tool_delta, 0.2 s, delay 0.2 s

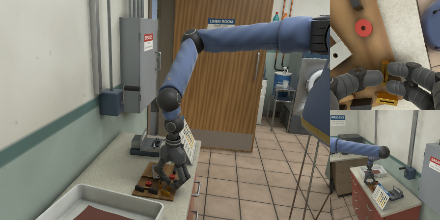R 43 621 955, -1 100 0, 83 1 -55, 4, tips 0 -14 158, 15 13 160, -15 13 160. Camera 650, 1 30 95, 100 -3 0

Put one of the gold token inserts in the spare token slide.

R505495439502497508496t500504498i500496498m500496498
